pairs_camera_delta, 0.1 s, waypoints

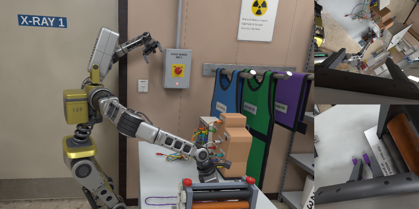R 256 373 815, 45 88 15, -11 22 -97, 22. L -22 -324 1334, 25 78 -57, 75 -53 -39, 110. Base. Camera 1385, 4 -97 -23

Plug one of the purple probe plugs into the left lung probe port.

R: position x=+0 y=+9 z=+2 rotation rx=+0.0 ry=-0.1 rz=-0.1 | L: position x=+0 y=+0 z=+0 rotation rx=+0.1 ry=+0.1 rz=+0.0 | base forward=+0 left=+0 turn_left=+0.0
